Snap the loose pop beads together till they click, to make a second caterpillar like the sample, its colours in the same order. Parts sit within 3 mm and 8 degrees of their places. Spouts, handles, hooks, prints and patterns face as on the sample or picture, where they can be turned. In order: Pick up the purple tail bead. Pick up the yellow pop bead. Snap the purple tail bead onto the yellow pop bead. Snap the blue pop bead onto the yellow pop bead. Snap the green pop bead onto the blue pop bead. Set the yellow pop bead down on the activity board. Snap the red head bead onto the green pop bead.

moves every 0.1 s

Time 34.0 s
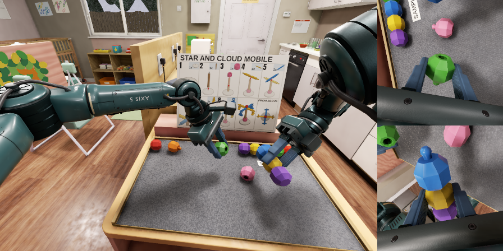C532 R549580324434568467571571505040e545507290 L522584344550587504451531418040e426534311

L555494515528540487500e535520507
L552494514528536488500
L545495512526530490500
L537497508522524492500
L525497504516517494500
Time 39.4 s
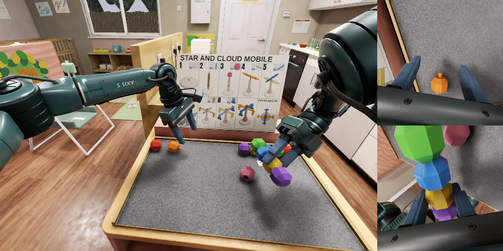C532 R549580324434568467571571504040e545507290 L493584363529596503448518416064e423532310

L440516523491469518500
L443518522493470517500e504495500
L448519520495473515500e505499501
L460517516497479512500
L472515511499485509500
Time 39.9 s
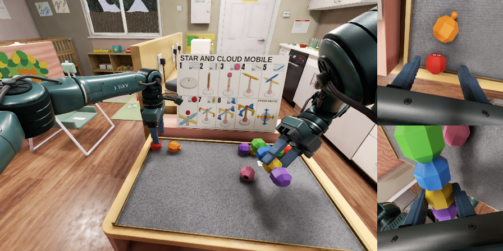C532 R549580324434568467571571504040e545507290 L467593373503600500490500400064e425532310

L486510506500492505500
L495506502
hold
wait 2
L500500500
L499502500500498500500
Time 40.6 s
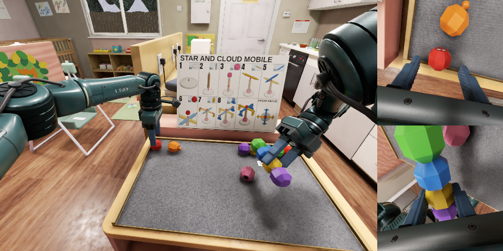C532 R549580324434568467571571504040e545507290 L465595374500600500495500400064e425533310

L499504500500496500500
L499506500500496500500
L499506500
L499506500500498500500
L499506500500498500500
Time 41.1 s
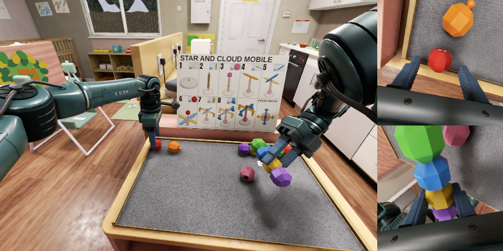C532 R549580324434568467571571504040e545507290 L464598374500600500500500400064e425534310

L500506500
L500506500
L500506500
L500506500
L500506500
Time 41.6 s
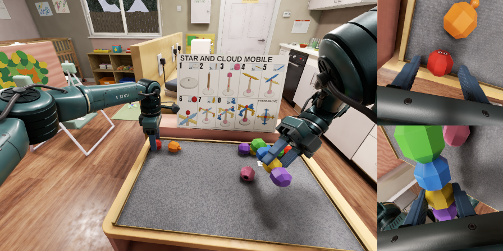C532 R549580324434568467571571504040e545507290 L464601374500600500501500400064e425536311

L500506500
L500506500
L500506500
L500506500
L500506500
